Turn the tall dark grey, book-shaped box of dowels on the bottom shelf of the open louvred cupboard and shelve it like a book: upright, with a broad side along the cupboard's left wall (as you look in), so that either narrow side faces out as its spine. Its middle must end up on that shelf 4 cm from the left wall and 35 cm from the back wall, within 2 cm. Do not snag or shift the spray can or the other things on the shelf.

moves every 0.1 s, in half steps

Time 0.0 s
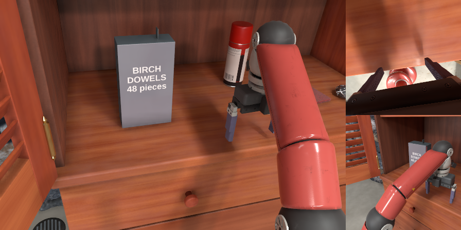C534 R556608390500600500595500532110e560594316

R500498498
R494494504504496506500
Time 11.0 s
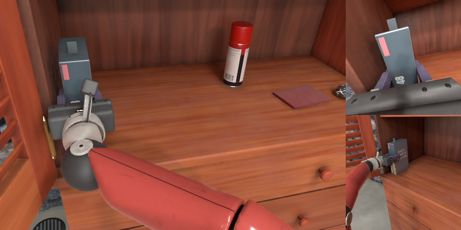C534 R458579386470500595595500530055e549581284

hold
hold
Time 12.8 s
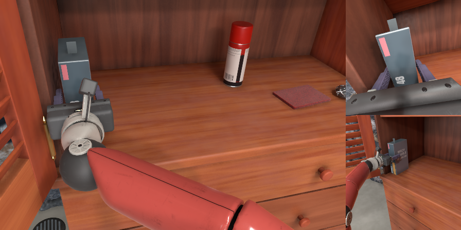C534 R457579386470500595595499530064e549581283

R516506466
R521502452
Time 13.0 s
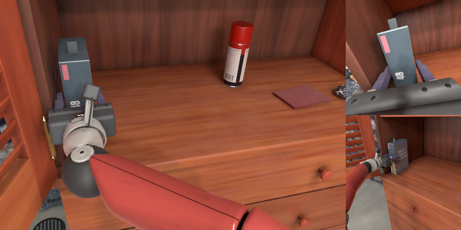C534 R459580382469500595595500531064e551580280

R523500442
R531498430
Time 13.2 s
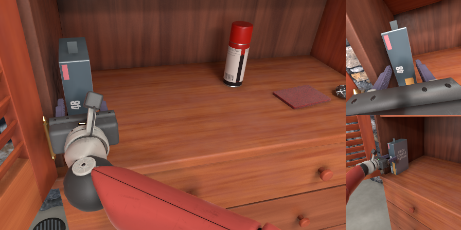C534 R461580376469500595595500531064e553579274

R543498426
R555498433
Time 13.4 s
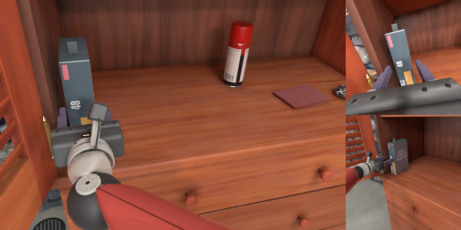C534 R465580368469500595595500531064e557578264

R551498453
R530498478
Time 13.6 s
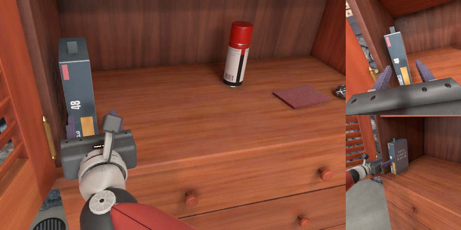C534 R471580363469500595595500531064e560578256

hold
hold
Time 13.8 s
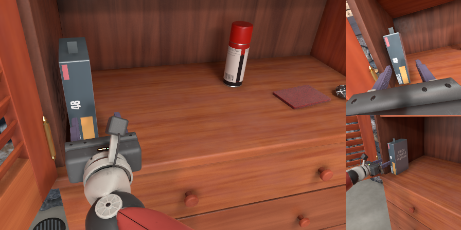C534 R472580362469500595595500531064e560579255

hold
hold
hold
